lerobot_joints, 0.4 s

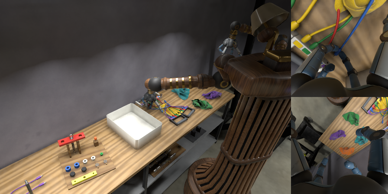R joints 47 107 -70 113 113 -100 44, 570 -152 526, 0 0 -100, 88 47 0, 163, tips 0 -148 155, 79 1 179, 0 35 132, -80 0 179. L joints 73 82 -117 90 80 -63 62, 607 562 18, 0 1 -100, -75 -66 -1, 163, tips 0 149 155, 17 0 179, 0 -34 132, -10 -1 176. Torso joints 398. Base. Camera -899 1087 1170, 80 -25 -54, -27 -96 5
{"right_j1.pos": 46.8, "right_j2.pos": 106.9, "right_j3.pos": -70.3, "right_j4.pos": 113.2, "right_j5.pos": 113.2, "right_j6.pos": -100.4, "right_j7.pos": 43.5, "right_grip.pos": 83, "right_thumb_x.pos": 0.0, "right_thumb_y.pos": -148.0, "right_thumb_z.pos": 154.8, "right_index_x.pos": 79.4, "right_index_y.pos": 0.6, "right_index_z.pos": 179.4, "right_middle_x.pos": 0.2, "right_middle_y.pos": 34.5, "right_middle_z.pos": 131.9, "right_ring_x.pos": -80.1, "right_ring_y.pos": -0.1, "right_ring_z.pos": 179.0, "left_j1.pos": 72.9, "left_j2.pos": 81.7, "left_j3.pos": -116.6, "left_j4.pos": 89.5, "left_j5.pos": 80.4, "left_j6.pos": -63.5, "left_j7.pos": 62.0, "left_grip.pos": 84, "left_thumb_x.pos": 0.0, "left_thumb_y.pos": 148.5, "left_thumb_z.pos": 154.7, "left_index_x.pos": 17.1, "left_index_y.pos": 0.4, "left_index_z.pos": 178.9, "left_middle_x.pos": 0.1, "left_middle_y.pos": -34.2, "left_middle_z.pos": 132.3, "left_ring_x.pos": -10.4, "left_ring_y.pos": -0.9, "left_ring_z.pos": 175.7, "t1.pos": 398.4, "forward.pos": 0.0, "left.pos": 0.0, "turn_left.pos": 0.0}

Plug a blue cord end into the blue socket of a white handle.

{"right_j1.pos": 46.8, "right_j2.pos": 106.8, "right_j3.pos": -70.3, "right_j4.pos": 113.3, "right_j5.pos": 113.1, "right_j6.pos": -100.3, "right_j7.pos": 43.6, "right_grip.pos": 83, "right_thumb_x.pos": 0.0, "right_thumb_y.pos": -148.0, "right_thumb_z.pos": 154.8, "right_index_x.pos": 80.1, "right_index_y.pos": 1.4, "right_index_z.pos": 179.3, "right_middle_x.pos": 0.2, "right_middle_y.pos": 34.7, "right_middle_z.pos": 132.1, "right_ring_x.pos": -79.7, "right_ring_y.pos": -0.1, "right_ring_z.pos": 179.0, "left_j1.pos": 73.1, "left_j2.pos": 82.9, "left_j3.pos": -116.3, "left_j4.pos": 90.6, "left_j5.pos": 81.1, "left_j6.pos": -64.0, "left_j7.pos": 62.3, "left_grip.pos": 84, "left_thumb_x.pos": 0.0, "left_thumb_y.pos": 148.4, "left_thumb_z.pos": 154.9, "left_index_x.pos": 6.1, "left_index_y.pos": 0.1, "left_index_z.pos": 173.1, "left_middle_x.pos": 0.1, "left_middle_y.pos": -33.7, "left_middle_z.pos": 132.7, "left_ring_x.pos": 1.4, "left_ring_y.pos": -0.2, "left_ring_z.pos": 168.1, "t1.pos": 399.7, "forward.pos": 0.0, "left.pos": 0.0, "turn_left.pos": 0.0}
